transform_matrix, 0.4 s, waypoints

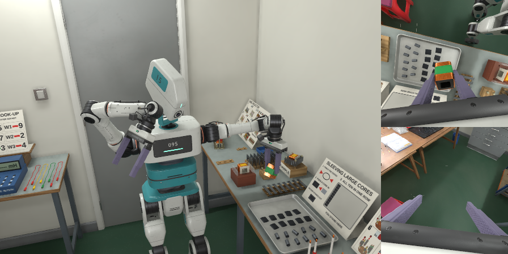R 428 -257 467, 27 -58 -77, -91 -42 0, 128. L 351 454 270, 0 0 -100, -94 -33 0, 49. Base. Camera 1511 -262 1060, -89 24 -38, 27 96 -5
right matrix: 0.324 -0.907 0.271 0.428 -0.694 -0.422 -0.584 -0.257 0.644 0.001 -0.765 0.467; gripper: 0.128
left matrix: 0.335 -0.942 0.000 0.351 -0.942 -0.335 -0.001 0.454 0.001 0.000 -1.000 0.270; gripper: 0.049
base: 0.000 0.000 0.000

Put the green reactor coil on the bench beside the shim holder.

right matrix: 0.324 -0.907 0.270 0.429 -0.694 -0.422 -0.583 -0.258 0.643 0.002 -0.766 0.466
left matrix: 0.335 -0.942 -0.001 0.352 -0.942 -0.335 -0.001 0.454 0.000 0.001 -1.000 0.271; gripper: 0.039
base: -0.088 0.000 0.001
